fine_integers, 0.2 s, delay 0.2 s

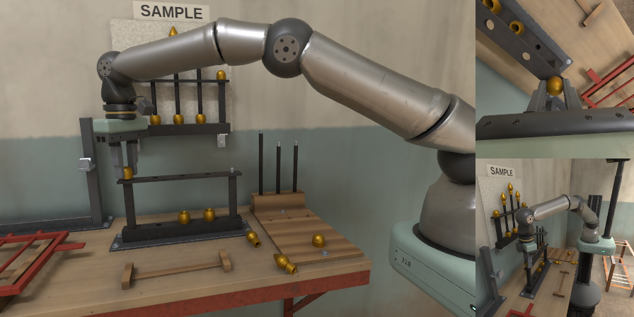R 673 -283 166, 0 0 -100, 65 76 0, 26. Base. Camera 550 364 312, -21 -96 -19, -98 21 -1
67279,-28264,16552,10790,29462,3,2577,0,0,0

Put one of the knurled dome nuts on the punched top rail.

67320,-28205,16343,22477,21904,44,0,-8,2,2
